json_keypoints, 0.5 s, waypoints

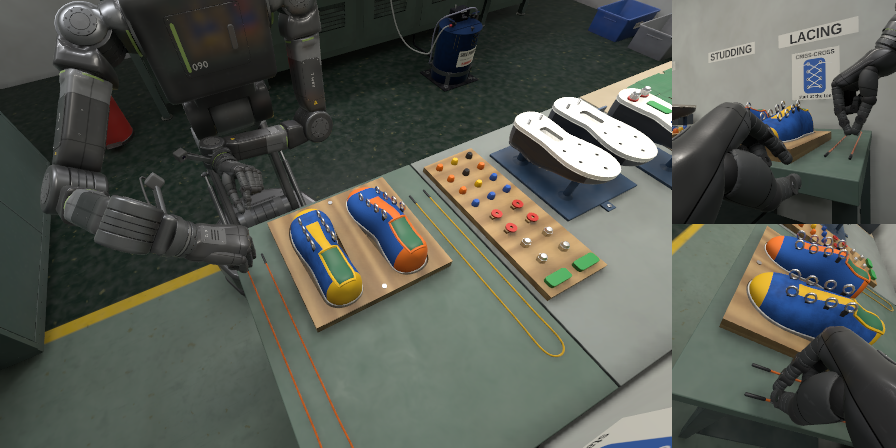R 519 -119 51, -8 2 -100, 18 98 1, 0, tips 15 43 124, 17 54 126, 6 43 68, -10 41 61, -22 40 55. L 359 -72 19, 89 -15 -43, -43 -56 -70, 4, tips 15 -33 124, 16 -60 125, 6 -44 74, -10 -40 66, -22 -39 60. Base. Camera 917 -78 604, -56 24 -80, 44 90 -4
{"right": {"points": [528.6, -121.9, 170.3, 517.2, -129.2, 50.7, 520.8, -109.5, 50.8], "thumb": [15.0, 43.0, 123.9], "index": [16.8, 54.3, 125.7], "middle": [6.1, 43.4, 68.4], "ring": [-9.5, 40.8, 61.0], "little": [-21.5, 40.3, 54.7]}, "left": {"points": [251.9, -54.7, 70.9, 353.6, -79.2, 10.9, 363.9, -65.7, 27.7], "thumb": [15.2, -33.2, 124.5], "index": [15.5, -60.3, 125.4], "middle": [6.3, -43.9, 74.5], "ring": [-10.0, -40.3, 66.2], "little": [-21.5, -39.1, 59.9]}, "base": [0.0, 0.0, 0.000]}

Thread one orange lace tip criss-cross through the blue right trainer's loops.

{"right": {"points": [532.6, -117.3, 144.4, 520.2, -125.7, 24.9, 523.3, -105.9, 24.9], "thumb": [15.0, 46.0, 122.9], "index": [16.6, 50.2, 123.7], "middle": [6.0, 43.4, 68.6], "ring": [-9.6, 40.5, 61.9], "little": [-21.4, 40.3, 54.5]}, "left": {"points": [252.1, -55.6, 71.1, 353.9, -80.0, 11.2, 364.2, -66.6, 27.9], "thumb": [15.3, -33.4, 125.0], "index": [15.7, -60.0, 125.1], "ring": [-9.8, -41.0, 66.0], "little": [-21.3, -39.1, 60.0]}, "base": [-0.2, -0.1, 0.000]}
